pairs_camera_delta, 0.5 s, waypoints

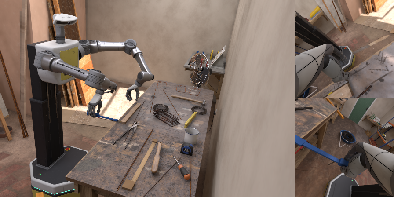R -373 115 1771, -2 91 40, -50 34 -80, 19, tips 17 42 131, 20 76 137, 7 78 139, -12 81 131. L -117 5 2023, 7 93 35, 94 6 -34, 31, tips 15 -27 134, 25 -74 136, 7 -75 135, -11 -75 131. Base. Camera 865, 9 -91 -41

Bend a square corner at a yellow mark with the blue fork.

R: position x=-4 y=+2 z=-15 rotation rx=+1.6 ry=-6.7 rz=-4.1 grip=-16 thumb thumb_x=+2 thumb_y=+24 thumb_z=-12 index index_x=+1 index_y=-34 index_z=-12 middle middle_x=-1 middle_y=-25 middle_z=-9 ring ring_x=+0 ring_y=-7 ring_z=-2 | L: position x=+2 y=+1 z=+4 rotation rx=-0.1 ry=-0.1 rz=+0.1 grip=+1 thumb thumb_x=+0 thumb_y=+0 thumb_z=+0 index index_x=+0 index_y=+1 index_z=+0 middle middle_x=+0 middle_y=+1 middle_z=+0 ring ring_x=+0 ring_y=+1 ring_z=+0 | base forward=+0 left=+0 turn_left=+0.1
